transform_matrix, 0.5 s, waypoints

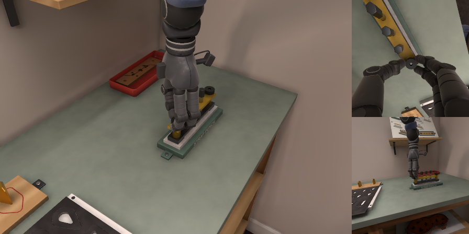R 726 -183 957, 0 0 -100, -97 24 0, 21, tips 0 -23 176, 15 21 178, -15 20 178. Base. Camera 297 172 1403, 60 -50 -62, -61 -79 4
matrix: -0.244 -0.970 -0.001 0.726 -0.970 0.244 0.001 -0.183 0.000 0.002 -1.000 0.957; gripper: 0.021; thumb: 0.000 -0.023 0.176; index: 0.015 0.021 0.178; middle: -0.015 0.020 0.178
base: 0.000 0.000 0.000

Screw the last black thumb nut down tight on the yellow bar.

matrix: 0.587 -0.810 0.003 0.725 -0.810 -0.587 0.000 -0.181 0.002 -0.002 -1.000 0.958; gripper: 0.019; thumb: 0.000 -0.021 0.177; index: 0.015 0.019 0.178; middle: -0.015 0.019 0.178
